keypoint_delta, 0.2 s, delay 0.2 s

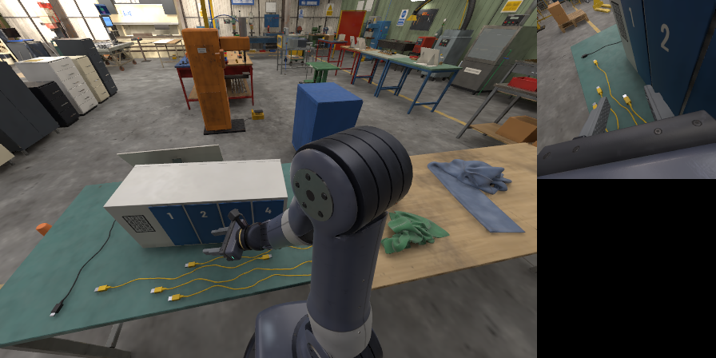R -183 542 294, -88 45 15, 17 0 99, 56. Base. Head -4 42. Camera 707, 0 67 74, 100 0 0

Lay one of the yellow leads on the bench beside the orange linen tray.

R425564503511522505517523504 B500500500
